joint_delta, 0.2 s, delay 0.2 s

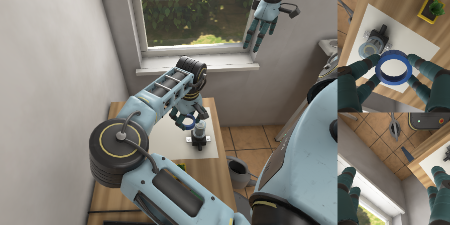R joints 21 107 -1 116 -66 101 115, 349 -398 1114, 0 0 -100, 0 100 0, 112, tips 19 -66 131, 19 66 131, -19 66 131, -19 -66 131. L joints 104 10 -103 97 -78 78 153, 399 -38 963, 0 1 -100, 36 93 1, 38, tips 20 27 130, 19 -27 130, -19 -28 131, -19 28 131. Torso joints 694. Base. Camera 164 316 1555, 41 -45 -79, -78 -63 -4

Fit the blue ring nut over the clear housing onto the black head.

R497501503500501499501500 L500422512472512495611485t499477492i500536484m500538482r500463483 B500500500
